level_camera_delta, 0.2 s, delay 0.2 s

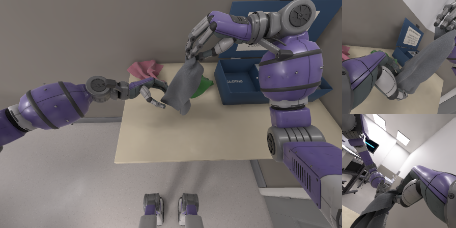R 55 217 302, -70 71 -4, -71 -71 -4, 1, tips 16 35 124, 21 50 126, 6 52 126, -13 47 122. L -17 387 288, 82 44 -37, -41 0 -91, 50, tips 15 -14 124, 21 -79 125, 4 -79 125, -12 -80 122. Base. Head 0 60. Camera 1286, 0 87 50, 100 0 0

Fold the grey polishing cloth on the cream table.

R500500500500500500499t502532485i498481491m499489494r500500500 L503501497500500500501t500500500i500500500m500501500r500500500 B500500500
